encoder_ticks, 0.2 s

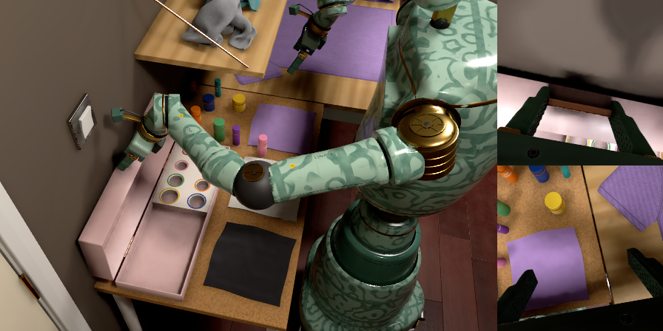R joints 76 86 -94 142 -153 77 -137, 358 -329 204, 42 0 -91, 1 -100 0, 110. L joints 81 25 -81 67 72 -72 68, 694 184 225, 58 0 -81, 0 -100 0, 70. Torso joints 383. Base. Camera 245 886 1113, 13 -63 -76, -97 -22 2
2916,3024,981,3660,303,2930,491,110,2967,2338,1122,2811,2862,1224,2827,70,383,0,0,2048

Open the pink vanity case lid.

2917,3023,981,3659,304,2930,490,110,2968,2319,1124,2771,2868,1229,2803,66,383,0,0,2048
